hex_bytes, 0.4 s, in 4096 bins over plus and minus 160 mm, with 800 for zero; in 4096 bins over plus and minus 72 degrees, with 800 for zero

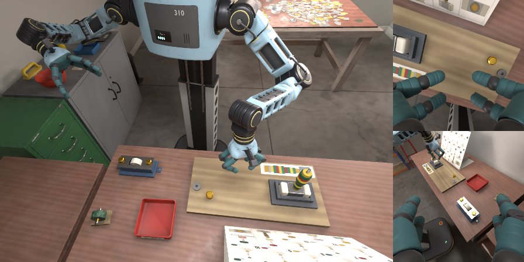R -415 391 568, 67 55 -50, -66 12 -74, 112, tips 19 -66 131, 19 66 131, -19 66 131, -19 -66 131. L 116 600 338, 4 99 -17, -98 1 -19, 33, tips 19 25 110, 19 -25 110, -19 -25 110, -19 25 111. Base. Camera 775, -4 76 64, 100 6 0

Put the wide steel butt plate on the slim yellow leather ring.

7FE8037FE800800800000800800800800800800800800800800800800689C0EA4081073476ABB18007F67F58008057F68008127F98007E67F1800800800
